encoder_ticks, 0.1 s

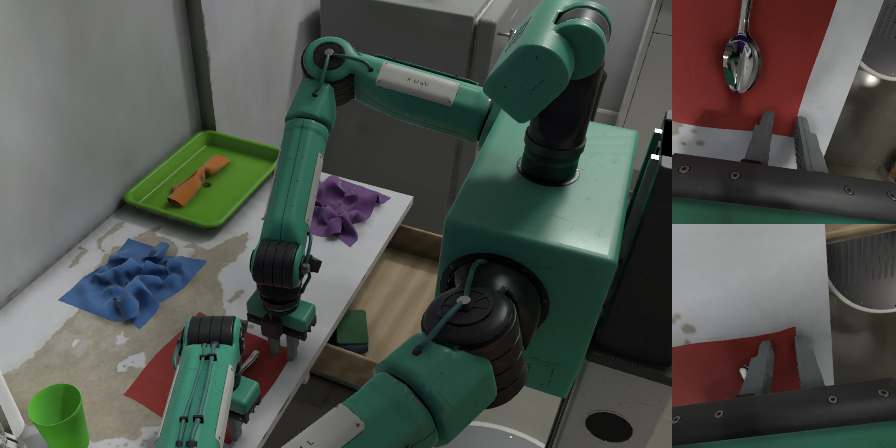R joints 100 -1 -118 104 -87 60 13, 417 95 763, 0 -1 -100, -100 1 0, 23. L joints 72 64 -92 128 72 -81 -25, 425 278 763, 0 0 -100, -100 0 0, 22. Torso joints 538. Base. Camera 14 796 1692, 31 -72 -62, -91 -40 1
3184,2031,702,3237,1059,2736,2199,23,2868,2775,1003,3504,2871,1127,1768,22,538,0,0,2048

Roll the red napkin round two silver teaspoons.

3182,2031,700,3234,1059,2736,2197,19,2867,2773,1003,3501,2871,1129,1767,18,537,0,0,2048
